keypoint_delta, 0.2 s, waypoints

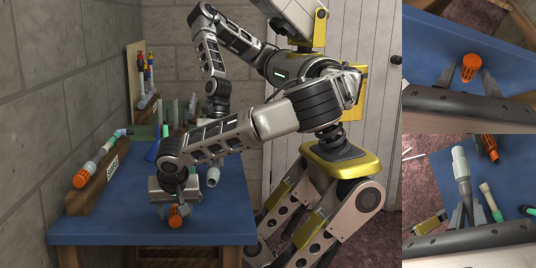R 34 377 961, -6 90 -44, -99 0 13, 18. L -70 449 816, -3 89 46, -100 0 -8, 54. Base. Camera 472, -1 29 96, 100 2 0

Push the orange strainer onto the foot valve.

R501499501481501502516500497 L500506500500500500500500500 B499500500
